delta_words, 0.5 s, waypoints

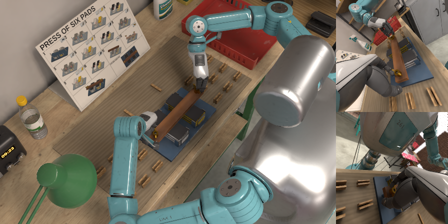R 117 1103 858, 0 100 0, 7 0 -100, 24, tips 15 18 124, 16 71 125, 7 44 74. L -66 1102 643, 0 100 0, -34 0 -94, 24, tips 16 -18 124, 15 -72 125, 7 -43 74. Base. Camera 2107, 0 83 55, 100 0 0

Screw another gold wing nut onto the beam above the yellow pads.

R left 18 down 1 near 12 ccw 1 close 6t500506500i499499500m500500500 L right 21 down 1 away 3 cw 1 close 6t500495500i500501501m500500499 B500500500
